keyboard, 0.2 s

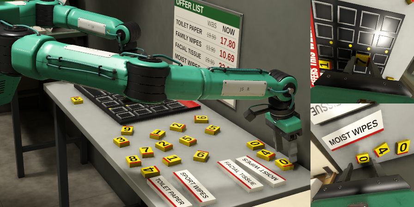R 375 648 1293, 20 98 8, -33 -1 94, 60. L -87 634 1742, 0 100 0, -87 0 -49, 43. Base. Camera 695, 1 37 93, 100 -2 0

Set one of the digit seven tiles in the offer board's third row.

R> f7 q1 L> a2 f13 w1 x9
